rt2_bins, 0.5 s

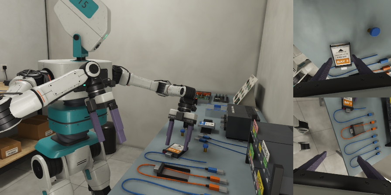R 417 -138 150, 33 9 -94, 94 -16 31, 128. L 507 201 32, 1 -34 -94, 100 4 0, 82. Base. Camera 968 -674 478, -58 78 -22, 80 60 4

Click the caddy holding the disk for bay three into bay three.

0 128 128 128 128 128 128 0 128 113 141 161 130 128 147 128 128 128
